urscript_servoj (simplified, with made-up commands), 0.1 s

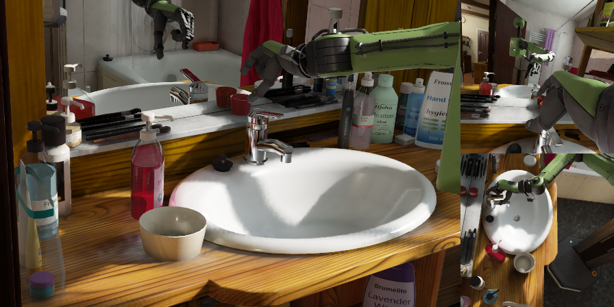R joints -14 75 105 -48 113, 530 -540 1050, 62 -8 -78, 46 -76 45, 41, tips 15 9 124, 15 85 126, 6 44 74, -10 40 66. Torso joints 758. Camera 103 865 1477, 29 -88 -37, -94 -33 5
servoj([-0.2506, 1.3017, 1.8373, -0.8447, 1.9714])
rq_move(147)
set_thumb([0.015, 0.009, 0.124])
set_index([0.015, 0.085, 0.126])
set_middle([0.006, 0.044, 0.074])
set_ring([-0.010, 0.040, 0.066])
set_torso([0.758])

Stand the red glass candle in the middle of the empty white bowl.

servoj([-0.0069, 1.0724, 1.7421, -1.0331, 1.8139])
rq_move(146)
set_thumb([0.015, 0.008, 0.125])
